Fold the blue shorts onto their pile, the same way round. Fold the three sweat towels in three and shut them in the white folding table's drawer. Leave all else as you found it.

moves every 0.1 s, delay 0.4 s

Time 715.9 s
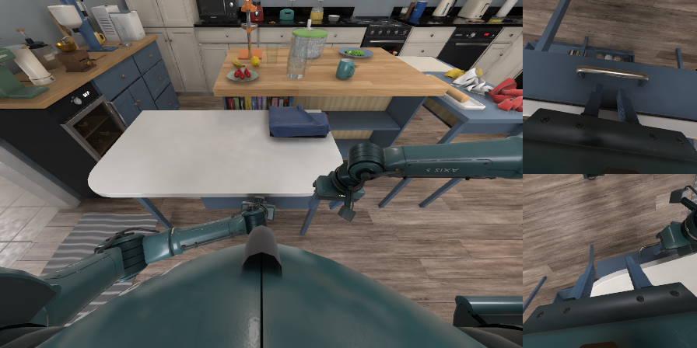C549 R542616320487598512401487499064e613535286 L495649339506571570401496512030e420600277 E500549

R501494502502500499500 L480481479491501501500
R501494502502500499500 L478479482491501501500
R501495502502501499500 L476477484491501500500
R501495503502501499500 L476477484491500500500
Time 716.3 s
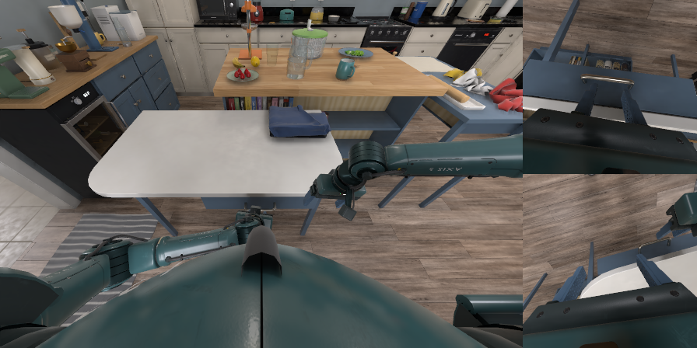C549 R542615321488598514401488499095e614534286 L492646328507575566401498513048e415600275 E500549

R501495502502500499500 L476477485491500500500e478486501
R501495502502500499500 L476477485490501501510
R501495502502500499500 L476478488491502500500
R501494502502500499500 L476477490492503500500
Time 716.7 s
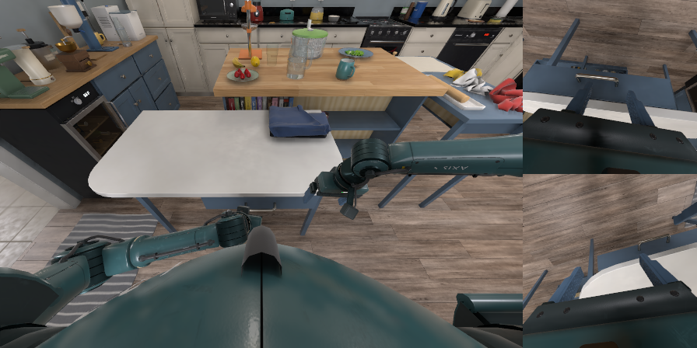C549 R543612321489598517401489499100e614533285 L483637320507583555401499514060e406596273 E500549

R501494502503500499500 L474476493493504500500
R501495502 L474476495493505499500
R501495502502501499500 L474477496493506499500
R501495502502501499500 L474477497494506499500
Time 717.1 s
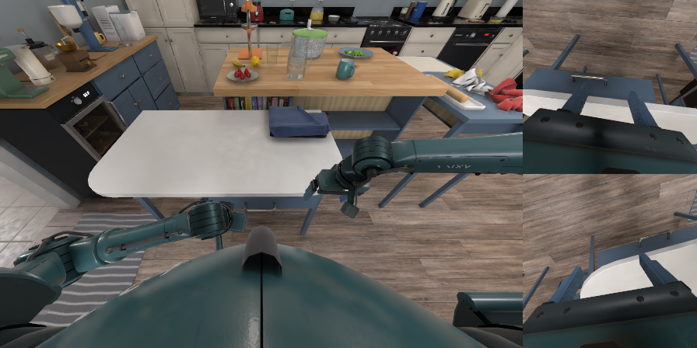C549 R543610322490597520400490499100e614532285 L472626314508590543401502516070e394588272 E500549

R501495502502500499500 L474476498494506499500
R502495502502500499500 L474476497494506499500
R501495502502500499500 L477479498494505500500
R501496502 L481483498495504500500
